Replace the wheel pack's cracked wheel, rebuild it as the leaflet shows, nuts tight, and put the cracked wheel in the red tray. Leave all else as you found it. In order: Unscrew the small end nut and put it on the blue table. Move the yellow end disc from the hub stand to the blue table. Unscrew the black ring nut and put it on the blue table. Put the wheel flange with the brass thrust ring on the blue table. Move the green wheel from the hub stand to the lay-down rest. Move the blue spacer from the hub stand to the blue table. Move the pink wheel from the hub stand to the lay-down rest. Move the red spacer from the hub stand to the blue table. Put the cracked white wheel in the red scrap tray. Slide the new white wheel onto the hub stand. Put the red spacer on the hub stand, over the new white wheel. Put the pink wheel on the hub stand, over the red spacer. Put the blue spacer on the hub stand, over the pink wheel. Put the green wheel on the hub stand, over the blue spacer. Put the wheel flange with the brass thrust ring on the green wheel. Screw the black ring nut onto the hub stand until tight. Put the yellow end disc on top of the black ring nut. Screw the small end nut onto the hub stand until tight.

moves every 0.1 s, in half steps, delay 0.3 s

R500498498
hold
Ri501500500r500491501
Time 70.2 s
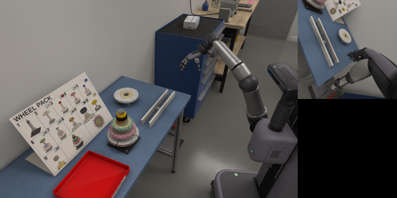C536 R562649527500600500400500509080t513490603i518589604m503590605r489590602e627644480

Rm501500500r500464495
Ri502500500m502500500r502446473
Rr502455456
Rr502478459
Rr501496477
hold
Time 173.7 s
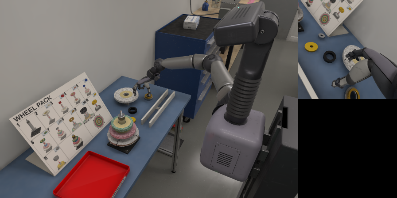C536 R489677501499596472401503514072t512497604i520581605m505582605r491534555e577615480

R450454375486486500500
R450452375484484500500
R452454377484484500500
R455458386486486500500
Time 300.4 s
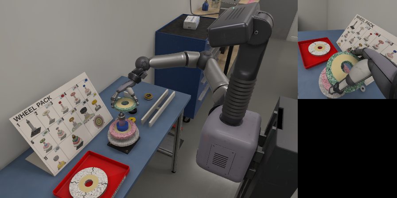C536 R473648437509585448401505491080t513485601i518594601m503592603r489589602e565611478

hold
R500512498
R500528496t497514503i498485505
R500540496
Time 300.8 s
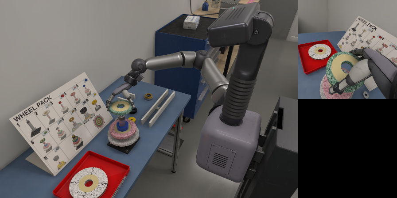C536 R471648434509585448401505491080t513485601i518594601m503592603r489589602e563611477

R502542498
R502534498
R502522498
R500514498
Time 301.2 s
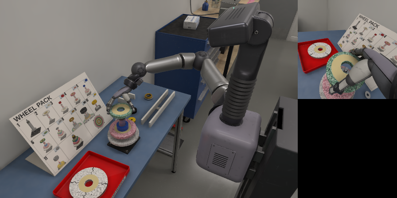C536 R471654434509585448401505491080t512485601i518595601m503592603r489589602e562613477

R500516498
R500538498
R502562498
R502568498
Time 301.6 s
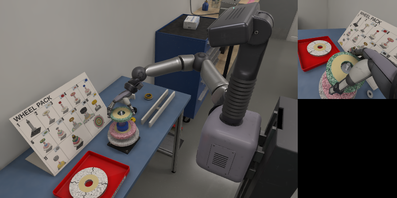C536 R471658434509585448401505491080t512485601i518595601m503592603r489589602e562614477

R502556498
R500532498
hold
hold
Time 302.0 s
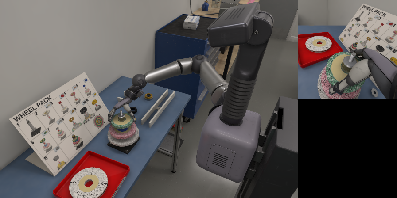C536 R471670434509585448401505491080t512485601i518595601m503592603r489589602e561618478

R502500498
hold
Rt498510502i499488503m501495501r501495501
Rt499503501i499496502m500498501r500498501
Rt500499500i500501500m500501500r500501500
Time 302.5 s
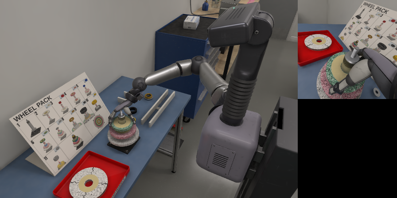C536 R471671434509585448401505491080t512485601i518594601m503592603r490589602e561618478

Rt500498499i500502499m500502499r500502499
Rt499497498i500502498m500503497r500503499
Rt498497498i499503498m500504497r500504498
Rt500494495i499506495m500507495r500511493
Rt499496497i500504497
Rt499498498i500502498m501504498
